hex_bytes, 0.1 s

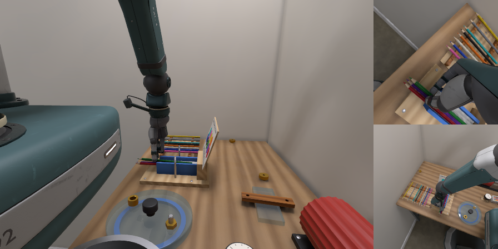R -100 253 548, -4 85 -53, 8 53 84, 0, tips 15 36 124, 16 58 125, 6 44 71. Base. Camera 1184, 0 25 97, 100 0 0

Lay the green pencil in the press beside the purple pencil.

800800800800800800F68800800800800800800800800800800800800
